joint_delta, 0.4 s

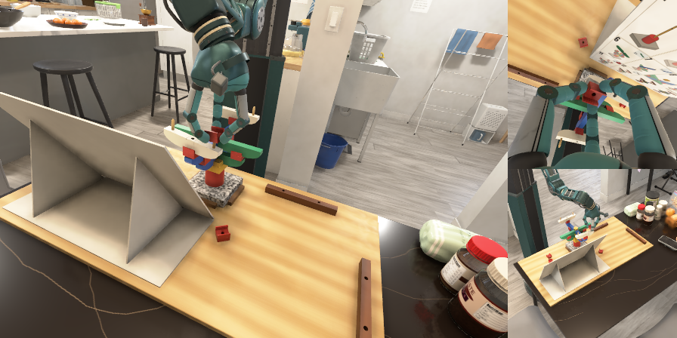R joints 23 26 81 38 -101 106, 516 -117 237, -3 -3 -100, -49 -87 4, 25, tips 0 -18 151, 19 11 152, -20 11 152. Torso joints 831. Base. Camera 955 -104 444, -83 13 -54, 8 99 12

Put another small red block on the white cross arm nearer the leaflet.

R502497465496528476484t500504499i483495493m516495493 B500500500
